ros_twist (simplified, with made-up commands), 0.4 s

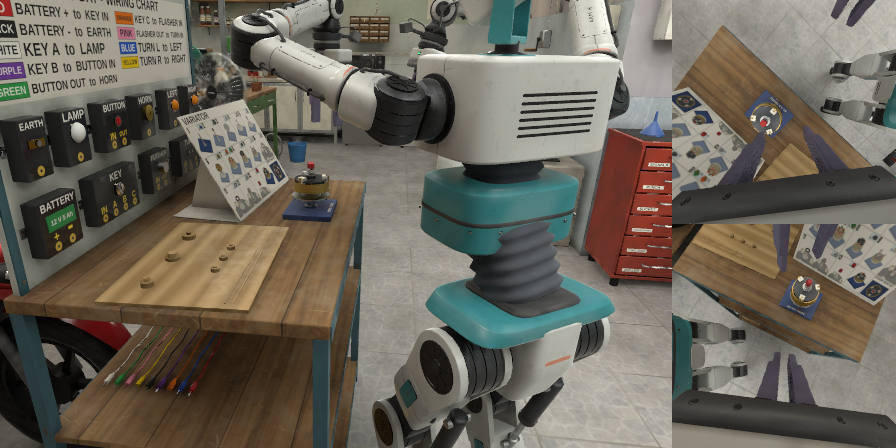R 422 -26 1089, 7 28 -96, 97 -23 0, 14. L 475 177 1082, 0 0 -100, -95 -33 0, 70. Base. Camera -633 664 1264, 85 -40 -36, -42 -91 1

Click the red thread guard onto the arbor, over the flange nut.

finished: true
